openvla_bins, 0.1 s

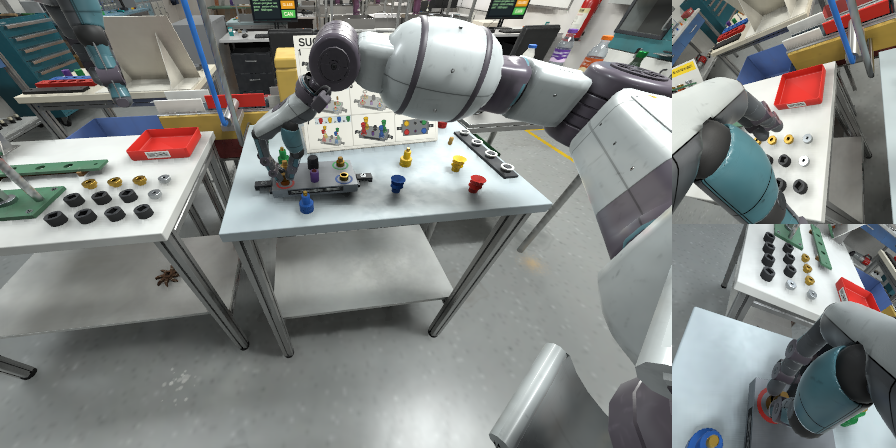R -118 -118 559, 0 71 71, -98 -15 14, 2, tips 22 46 153, 34 67 155, 9 69 154. L -332 -212 366, 0 71 71, 62 55 -55, 119, tips 22 14 152, 30 -130 154, 6 -130 154. Base. Camera 374, 0 -71 -71

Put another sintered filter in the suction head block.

128 128 128 128 128 128 0 128 126 129 128 129 128 128 129 128 128 128 128 128 128 128 255 128 128 128 128 128 128 128 128 128 128 128 128
